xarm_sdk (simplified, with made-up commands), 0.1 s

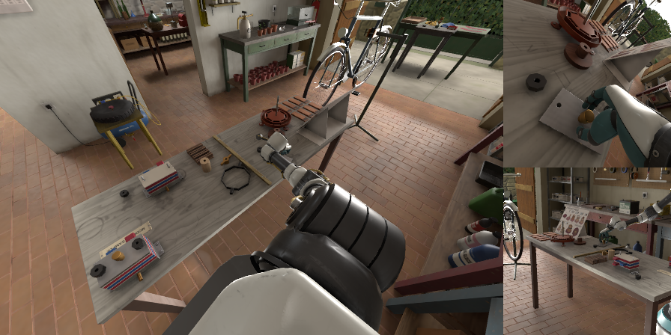R 366 -695 30, 0 0 -100, 19 -98 0, 37, tips 15 21 124, 24 73 125, 7 74 125, -10 40 66, -21 39 60. Base. Head -50 49. Camera 42 -67 729, 42 -50 -76, -77 -64 0
arm.set_servo_cartesian([366.3, -694.5, 30.0, 180.0, -0.2, 11.0])
arm.set_gripper_position(330)
arm.move_thumb(15.2, 21.0, 124.1)
arm.move_index(23.7, 72.8, 125.4)
arm.move_middle(6.6, 73.6, 125.3)
arm.move_ring(-9.8, 40.3, 65.8)
arm.move_little(-21.0, 39.0, 59.7)
base.move(0.0, 0.0, 0.0)
head.move(-50.3, 48.7)

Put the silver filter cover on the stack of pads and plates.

arm.set_servo_cartesian([366.3, -695.1, 25.9, 179.9, -0.2, 11.1])
arm.set_gripper_position(264)
arm.move_thumb(15.2, 26.9, 123.1)
arm.move_index(23.7, 69.8, 124.4)
arm.move_middle(6.6, 70.6, 124.3)
arm.move_little(-21.0, 39.0, 58.9)
base.move(0.1, 0.1, 0.0)
head.move(-50.2, 48.7)
